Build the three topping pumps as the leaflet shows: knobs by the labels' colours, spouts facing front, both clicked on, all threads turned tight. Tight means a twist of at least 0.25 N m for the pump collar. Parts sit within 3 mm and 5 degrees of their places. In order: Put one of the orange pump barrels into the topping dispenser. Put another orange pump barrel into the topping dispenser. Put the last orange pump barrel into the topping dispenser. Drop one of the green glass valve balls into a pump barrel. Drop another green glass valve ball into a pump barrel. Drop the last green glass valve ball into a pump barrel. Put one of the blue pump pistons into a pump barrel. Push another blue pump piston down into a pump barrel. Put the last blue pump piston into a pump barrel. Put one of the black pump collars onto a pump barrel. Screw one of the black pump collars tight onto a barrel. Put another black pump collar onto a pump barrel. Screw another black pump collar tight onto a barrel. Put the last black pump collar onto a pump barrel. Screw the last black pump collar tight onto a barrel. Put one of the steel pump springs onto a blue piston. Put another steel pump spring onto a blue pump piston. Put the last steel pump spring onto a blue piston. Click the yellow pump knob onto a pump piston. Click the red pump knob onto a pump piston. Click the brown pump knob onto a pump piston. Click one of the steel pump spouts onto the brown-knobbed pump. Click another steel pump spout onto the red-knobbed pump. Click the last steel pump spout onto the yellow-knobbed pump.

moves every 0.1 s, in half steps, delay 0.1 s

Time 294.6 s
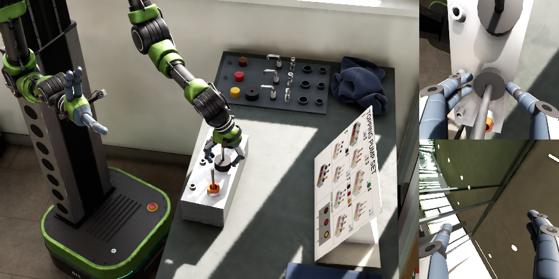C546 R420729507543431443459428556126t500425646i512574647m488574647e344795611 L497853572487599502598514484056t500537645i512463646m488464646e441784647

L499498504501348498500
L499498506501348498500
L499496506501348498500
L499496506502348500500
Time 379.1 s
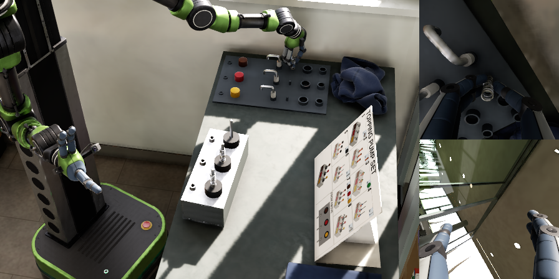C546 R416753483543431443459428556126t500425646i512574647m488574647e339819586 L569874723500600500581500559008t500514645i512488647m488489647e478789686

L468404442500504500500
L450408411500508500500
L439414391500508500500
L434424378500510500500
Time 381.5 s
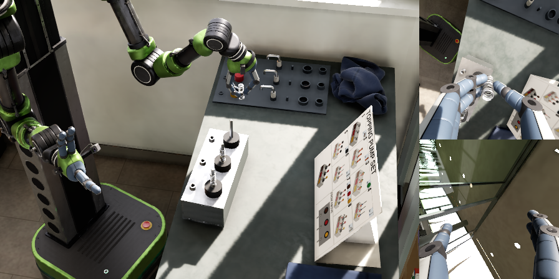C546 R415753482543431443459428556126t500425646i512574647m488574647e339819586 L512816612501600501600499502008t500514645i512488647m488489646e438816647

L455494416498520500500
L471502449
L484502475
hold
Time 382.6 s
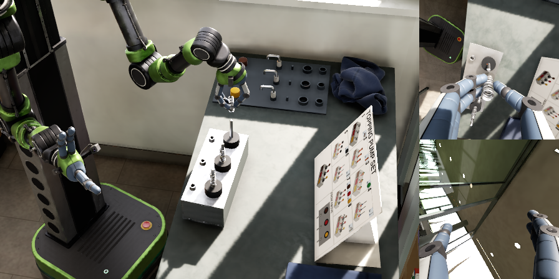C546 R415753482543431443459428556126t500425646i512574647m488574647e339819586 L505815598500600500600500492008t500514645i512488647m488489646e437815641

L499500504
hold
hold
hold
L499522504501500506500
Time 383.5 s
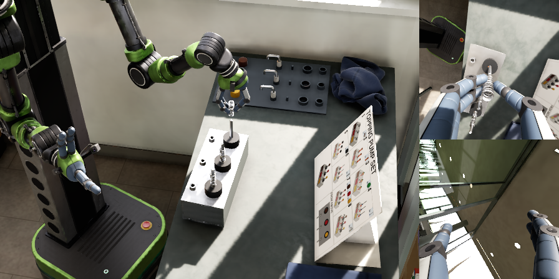C546 R415753482543431443459428556126t500425646i512574647m488574647e339819586 L505821599496600500600504492008t500514645i512489646m488489646e435816643

L498532500
L498520500
L498510500
hold
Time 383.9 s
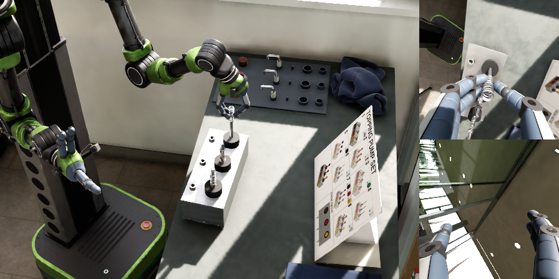C546 R415753482543431443459428556126t500425646i512574647m488574647e339819586 L505827599496600500600504492008t500514645i512489646m488489646e433817645

hold
hold
L499518502
L498540500
L498566500
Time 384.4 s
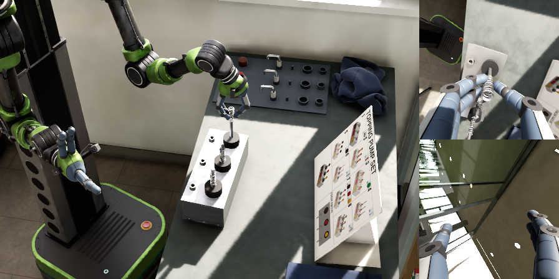C546 R415753482543431443459428556126t500425646i512574647m488574647e339819586 L505827599496600500600504492008t500514645i512489646m488489646e433817646

L496580501
L496580501
L496570501
L498546500
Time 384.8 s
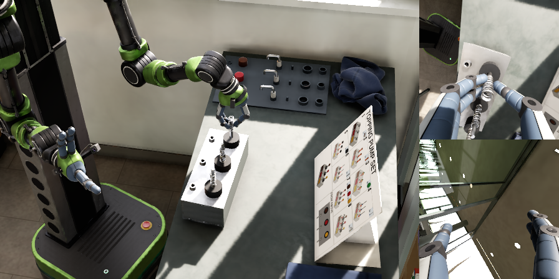C546 R415753482543431443459428556126t500425646i512574647m488574647e339819586 L505839599496600500600504492008t500514645i512489646m488489646e428818649

hold
hold
L499502502
hold
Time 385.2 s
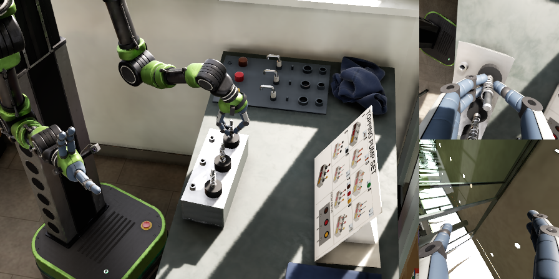C546 R415753482543431443459428556126t500425646i512574647m488574647e339819586 L505845598496600500600504492008t500514645i512489646m488489646e427819650

hold
L499498502t500495498i500505498m500503499
L498496500t500498500i500502500m500501500
Lt500501500i500499500m500499500
L498492500t500502500i500498500m500498500
L499472502t500503500i500497500m500496500
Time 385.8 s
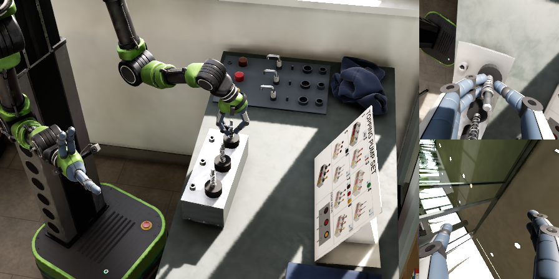C546 R415753482543431443459428556126t500425646i512574647m488574647e339819586 L505844598496600500600504492011t500516645i512487647m488488646e427819650

L498452509500498500500t500504500i500496500m500495500
L501440541500488498500t500512500i500487500m500487500
L503444580500476498500t500518500i500481500m500481500
L505458614501466498500t500514500
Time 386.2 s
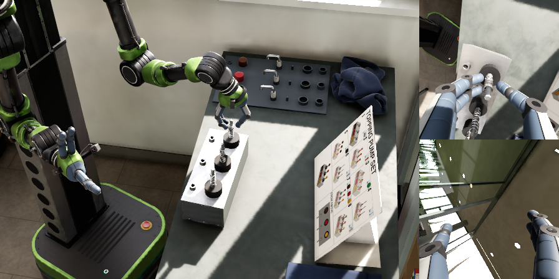C546 R415753482543431443459428556126t500425646i512574647m488574647e339819586 L505838601496600500600504495028t500524645i512479647m488479647e428819650

L505474634501458498500
L507486642501454496500
L506496647501452496500
L508500644503452495500
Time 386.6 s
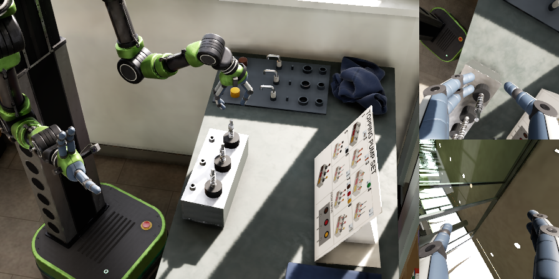C546 R415753482543431443458428556126t500425646i512574647m488574647e339819586 L506833622498600499598502517051t500535645i512467647m488466647e425820655

L507506642503452497500
L507510640503450497500
L506514638502450500500
L506520638502450500500
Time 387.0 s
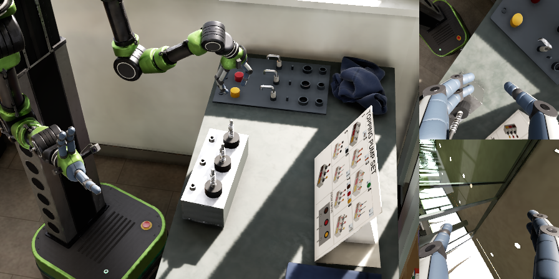C546 R415753482543431443459428556126t500425646i512574647m488574647e339819586 L508835644500600499590500543051t500535645i512466647m488466647e421821660

L506528638502450500500
L505540634502452500500
L506554630502452500500
L506572620502456500500
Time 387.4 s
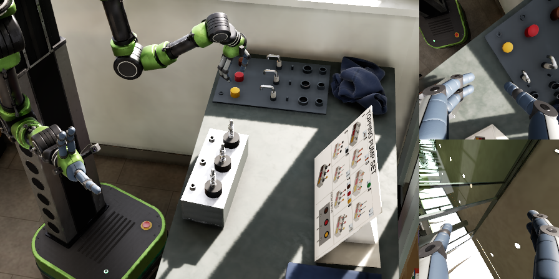C546 R415753482543431443459428556126t500425646i512574647m488574647e339819586 L509839666500600499575501566051t500535645i512466647m488466647e419821662

L505590608502460500500
L501610584502466500500
L500620562502474500500
L499612537502482500500
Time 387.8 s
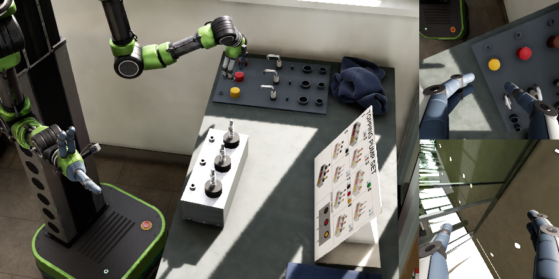C546 R415753482544431443459428556126t500425646i512574647m488574647e339819586 L511854683499600500559501581051t500535645i512466647m488466647e418821663

L499594521501488498500
L498560509
hold
hold
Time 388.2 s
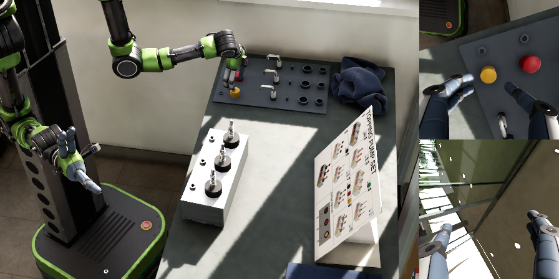C546 R415753482543431443459428556126t500425646i512574647m488574647e339819586 L511869686500600500554500584051t500535645i512466647m488466647e416821663

L498502500500500500500
hold
hold
L498516500t500496500i500505500m500504500
L496534501t500495500m500505500
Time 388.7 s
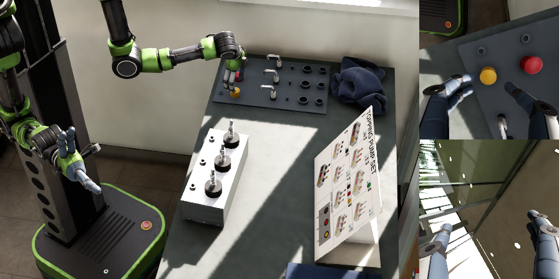C546 R415753482543431443459428556126t500425646i512574647m488574647e339819586 L511869686500600500554500584051t500535645i512466647m488466647e416821663

L496548501t500495500i500506500m500505500
L496550501t500495500i500506500m500505500
L496536501t500495500i500506500m500505500
L496520501t500495500i500506500m500505500
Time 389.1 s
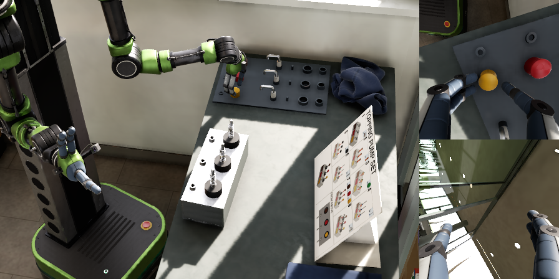C546 R415753482543431443459428556126t500425646i512574647m488574647e339819586 L511876686500600500554500584040t500530645i512473647m488471647e415821663

Lt500495500i500506500m500505500
L498502500t500495500i500506500m500505500
Lt500501500i500501499m500505500
Lt500499500i500502499m500501500
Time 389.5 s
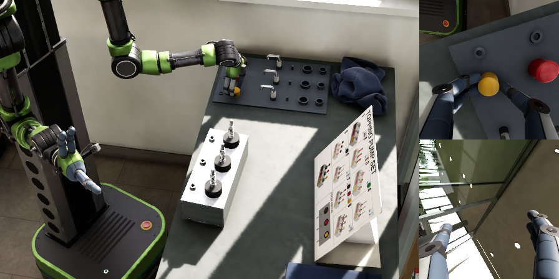C546 R415753482543431443459428556126t500425646i512574647m488574647e339819586 L511878686500600500554500584030t500525646i512478647m488477647e415821663

Lt500493498i500506498m500504499
Lt500486496i500510498m500507498
Lt500488496i500510497
hold
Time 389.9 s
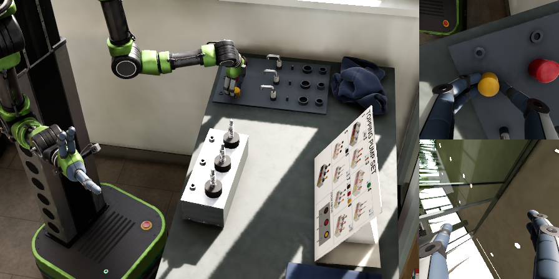C546 R415753482543431443459428556126t500425646i512574647m488574647e339819586 L511878686500600500554500584028t500523645i512479647m488478647e415821663

L498494500i500510497m500508497
L498472500t500490497
L498444499
L497406488500502500500
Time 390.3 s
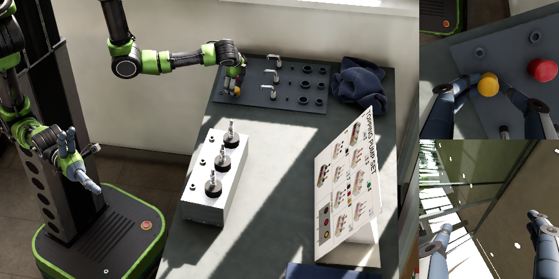C546 R415753482543431443459428556126t500425646i512574647m488574647e339819586 L511876686500600500554500584027t500523645i512479647m488478646e415821663

L494380477500506500500
L492366459500512500500
L490366441500516500500t500489497i500511497m500509498
L485374421498522500500t500487496i500513496m500510497
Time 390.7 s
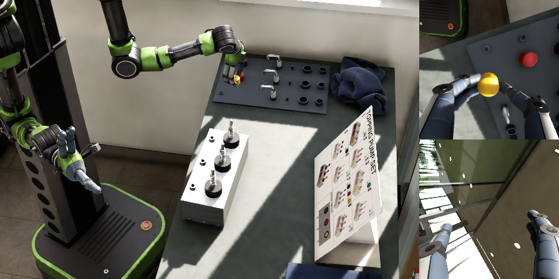C546 R415753482543431443459428556126t500425646i512574647m488574647e339819586 L510858682500600501557499582027t500523645i512479647m488478646e416821663

L483386403498526500500t500486496i500514496m500511497
L482400389498532500500
L479414378500536500500
L479428369500540502500t500486495
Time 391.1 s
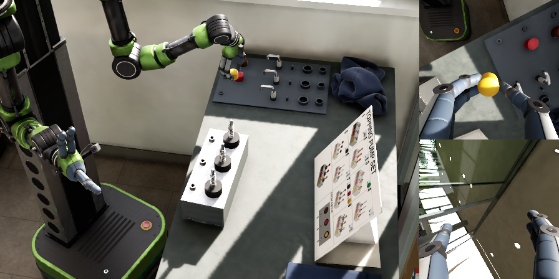C546 R415753482543431443459428556126t500425646i512574647m488574647e339819586 L508840667501600500568499573027t500523645i512479647m488479646e417821662

L477440361499542502500
L476452358499544502500
L478458355498544500500
L477466353498544500500
